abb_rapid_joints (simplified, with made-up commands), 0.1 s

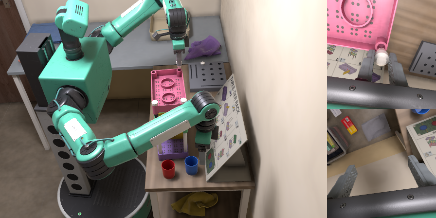R joints 114 52 -96 80 -78 105 -147, 636 -396 339, -1 0 -100, 6 100 0, 88. L joints 121 26 -90 99 120 -98 86, 498 59 392, 0 0 -100, -19 98 0, 23. Torso joints 567. Base. Camera 677 -1195 1269, -15 72 -67, 99 15 -7
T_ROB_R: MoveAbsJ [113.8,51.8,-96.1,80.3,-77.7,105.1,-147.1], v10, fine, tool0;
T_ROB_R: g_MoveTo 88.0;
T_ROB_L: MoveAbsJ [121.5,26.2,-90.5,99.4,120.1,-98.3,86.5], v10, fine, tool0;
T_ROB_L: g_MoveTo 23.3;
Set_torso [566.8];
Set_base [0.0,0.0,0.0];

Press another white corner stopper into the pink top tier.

T_ROB_L: MoveAbsJ [121.3,26.2,-90.6,99.6,119.9,-98.0,86.6], v10, fine, tool0;
T_ROB_L: g_MoveTo 0.0;
Set_base [0.2,0.0,0.0];
